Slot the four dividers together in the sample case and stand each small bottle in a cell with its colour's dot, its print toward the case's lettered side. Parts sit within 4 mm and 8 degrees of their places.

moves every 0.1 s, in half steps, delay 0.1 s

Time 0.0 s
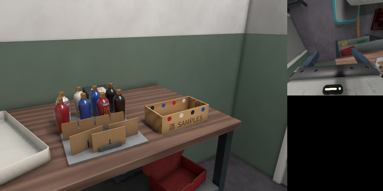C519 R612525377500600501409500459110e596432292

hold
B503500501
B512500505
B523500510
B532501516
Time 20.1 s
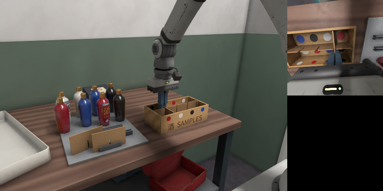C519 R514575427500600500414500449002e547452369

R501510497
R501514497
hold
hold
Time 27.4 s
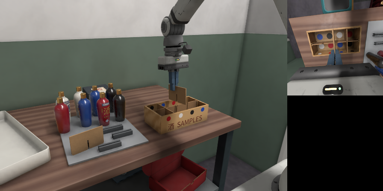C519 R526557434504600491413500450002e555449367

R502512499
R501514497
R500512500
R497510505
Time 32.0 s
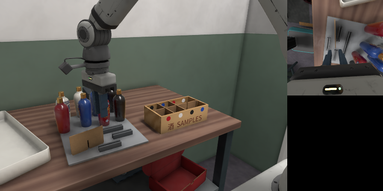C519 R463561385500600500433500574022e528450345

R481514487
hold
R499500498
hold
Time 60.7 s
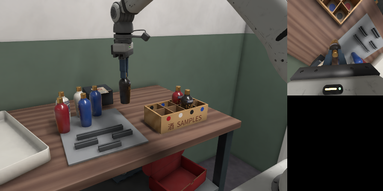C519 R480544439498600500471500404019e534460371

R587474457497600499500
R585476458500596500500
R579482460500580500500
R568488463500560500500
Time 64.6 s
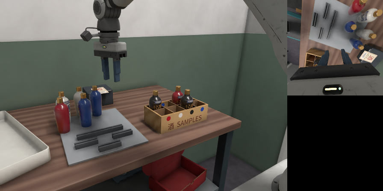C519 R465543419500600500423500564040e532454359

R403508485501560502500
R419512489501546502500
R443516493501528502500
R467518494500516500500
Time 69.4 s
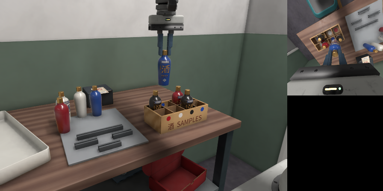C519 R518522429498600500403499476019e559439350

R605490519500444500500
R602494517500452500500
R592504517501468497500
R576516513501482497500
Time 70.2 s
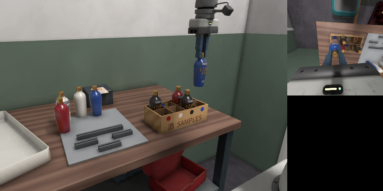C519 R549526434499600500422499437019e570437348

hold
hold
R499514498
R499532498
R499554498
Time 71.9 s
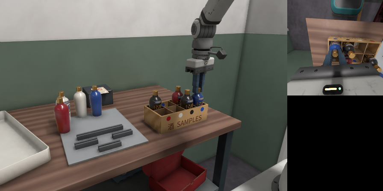C519 R549559434499600501422500437019e566444363

hold
hold
hold
hold
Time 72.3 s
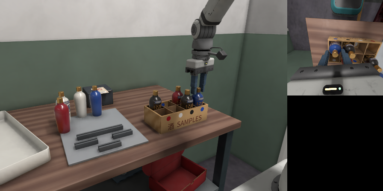C519 R549559434499600500422500437040e566444363

R500500500
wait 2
R500482500
R496462499500498500500
R479446500500490500500
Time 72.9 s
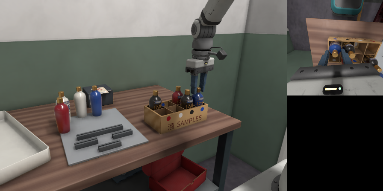C519 R549558434499600500422500437040e566444362

R456444502500478500500
R430454504500460500500
R409470504500444500500
R399484505500432500500
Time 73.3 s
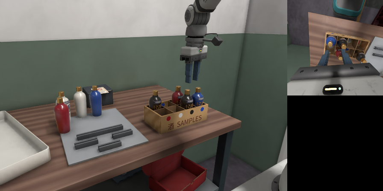C519 R540547435499600501434500425040e564442358

R396490504500426500500
R396492504500418500500
R394494505500414500500
R396494504498410501500
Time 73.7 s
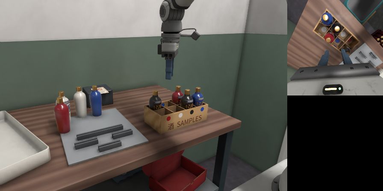C519 R518544436500600501483500402040e555445361

R396494504499406503500
R397492506501406502500
R396494504501406502500
R396494504500406500500
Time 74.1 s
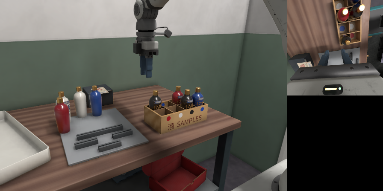C519 R496543437499600500549500413040e544451365

R396494504500408500500
R396494504501414502500
R397494506501418502500
R399498505501426502500
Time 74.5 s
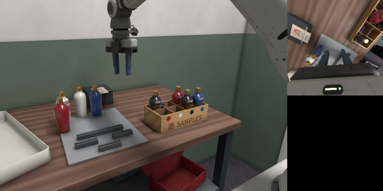C519 R473541438500600500593500463040e532460369

R403504504501434502500
R417514504501448502500
R435522502500460500500
R461526502500474500500
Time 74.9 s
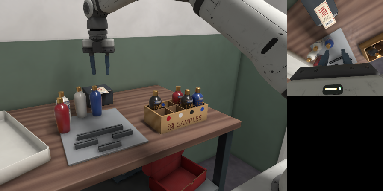C519 R453542439499600500599501511040e519474374

R479526500501484502500
R494514500
R500504500
hold
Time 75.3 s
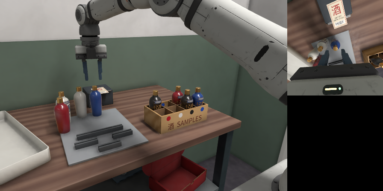C519 R447547439499600500597501525040e515481375

hold
hold
R500514500
R500528500
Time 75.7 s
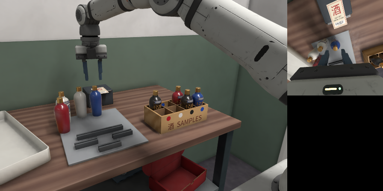C519 R447547439499600500597501525040e515480375

R500540500
R502540499
R500534500
R500524500
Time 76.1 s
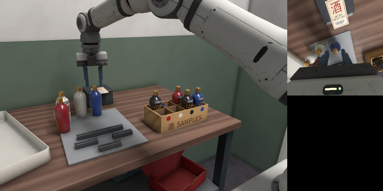C519 R447554439499600500597501524040e514482376

R499514498
hold
hold
R500498500500500500460
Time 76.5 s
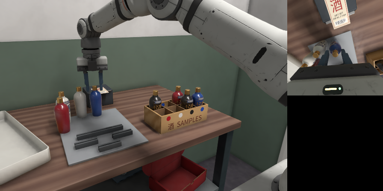C519 R447558439499600500597501524040e514483376

hold
hold
hold
hold
hold
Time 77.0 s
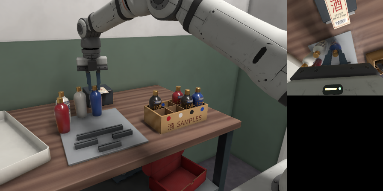C519 R447558439499600500597501524019e514483376

hold
R503500501
hold
R500500500
hold
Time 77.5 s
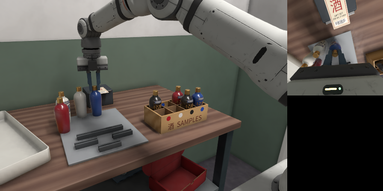C519 R447558439499600500597501524019e514483376

hold
hold
R500482500500504500500
R504464499500514500500
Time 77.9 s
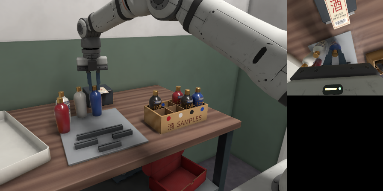C519 R447558439499600500597501524019e514483376

R524448496500538500500
R549442495500560500500
R566444495500580500500
R573454493500592500500
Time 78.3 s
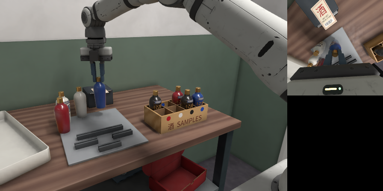C519 R454547438499600500600501491019e518476374

R573462493499596498500
R569466492499598498500
R565468494500598500500
R563470492500598500500
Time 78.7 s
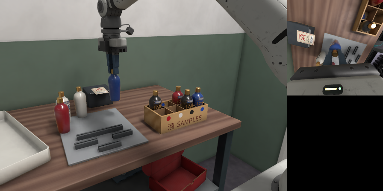C519 R469540437499600500569501428019e529463370

R563470492500598500500
R561472493500598500500
R561470495498598501500
R561470495498598501500
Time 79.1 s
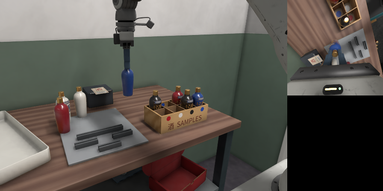C519 R482534435499600500503500400019e538454365

R563472494499598498500
R563472492499598498500
R565470494500598500500
R569468492500598500500
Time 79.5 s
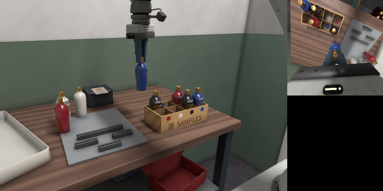C519 R496528434499600500436499423019e546448361

R573470493500596500500
R575474492500590500500
R572484494500576500500
R563496492500558500500
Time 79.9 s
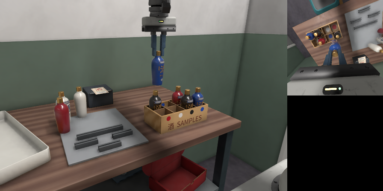C519 R512523433499600500402499481019e555442355

R541510495499540498500
R520518498499524498500
R506514500500512500500
hold
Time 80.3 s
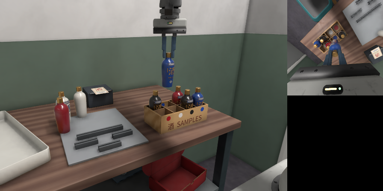C519 R519525432500600500400500507019e559440352

hold
hold
R500514500
R500532500
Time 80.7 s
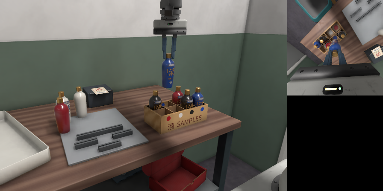C519 R519526432499600501400499508019e559440352

R500554500
R500568500
R500572500500498500500
R499570498
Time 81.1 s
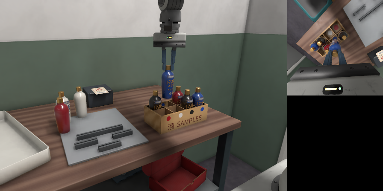C519 R519538432499600500400499508019e558442355

R499564498
R499556498
R502548499
R502540499
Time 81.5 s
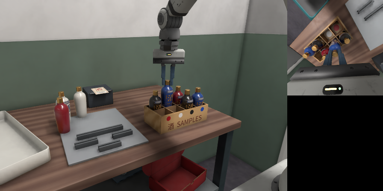C519 R519552432499600500400499507019e555445360

R500532500
R500522500
R500512500
R500504500500500500521
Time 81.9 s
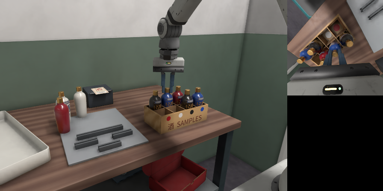C519 R519559432499600500400499507019e553447364

R499502498
hold
hold
hold
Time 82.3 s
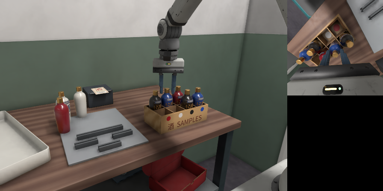C519 R519559432499600500400499507037e553447364

hold
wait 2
R500480500
R496462501
R477446501
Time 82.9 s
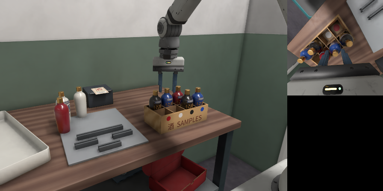C519 R519556432499600500400499507040e553447363

R450444501500498500500
R422456504502490499500
R403474504504482499500
R394488505506478500500
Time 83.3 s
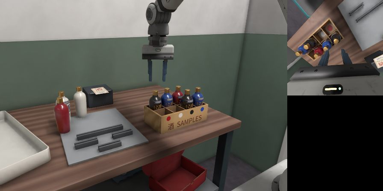C519 R506546433500600501400499502040e551446361

R392494504507474502500
R392496504507470502500
R392496505509470501500
R392496505509468503500
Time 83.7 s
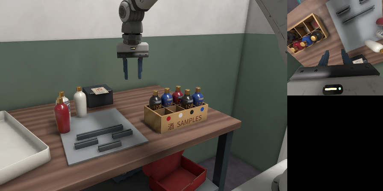C519 R483545434499600506402500482040e540452363

R392496505508468504500
R392496505508468504500
R392498505508470504500
R392498504508474504500
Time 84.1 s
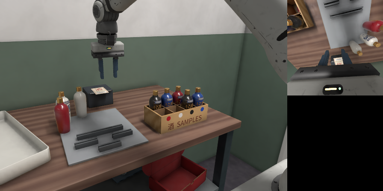C519 R460544435495599511408500460040e528460365

R394498505506476504500
R404504504504480505500
R421508503503486503500
R444512503
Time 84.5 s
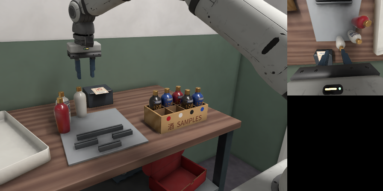C519 R439544436490599514416499445040e516472368

R467516502
R486510502501500502500
R496502499
hold
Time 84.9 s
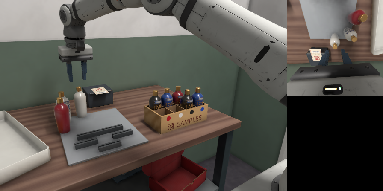C519 R432547436489598514417499444040e510480370

hold
R502514499
R502530499
R500540500
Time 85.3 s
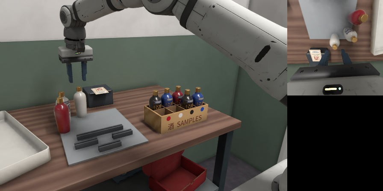C519 R432549436489598514417499444040e510480370

R500540500
R502534499
R500524500
R500512500
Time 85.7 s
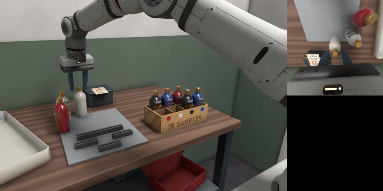C519 R432556436489598514417499444040e510482370

hold
hold
R500500500500500500460
R500500500
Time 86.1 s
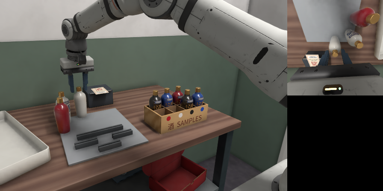C519 R432557436489598514417499444040e510482371

hold
hold
hold
hold
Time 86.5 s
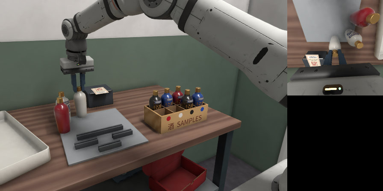C519 R432557436489598514417499444018e509482371

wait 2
R500480500500502500500
R506460500500508500500
R534446502500522500500
R567444506500538500500
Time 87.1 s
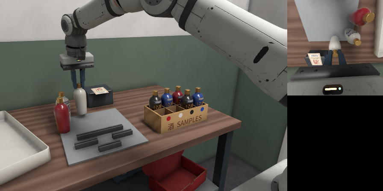C519 R433553436490598514415499448018e510481370

R591450508500552500500
R602458511500560500500
R606466510500568500500
R608466509500574500500
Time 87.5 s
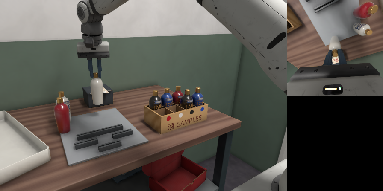C519 R453543438496598517401499485018e520467367

R608468509499580498500
R608468509499582498500
R608468509500586500500
R610466508500588500500
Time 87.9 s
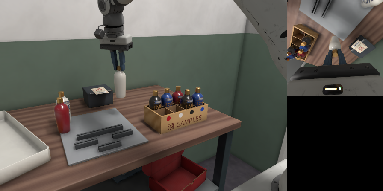C519 R476537440506599516410499543018e532457365

R608468509500588500500
R606468510500588500500
R608468509499588498500
R608468509499584498500
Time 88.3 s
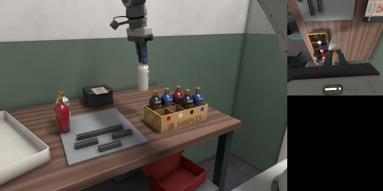C519 R499530442514599508455499589018e542451364

R606468510500580500500
R606468508500576500500
R607470507500570500500
R606476508499562498500
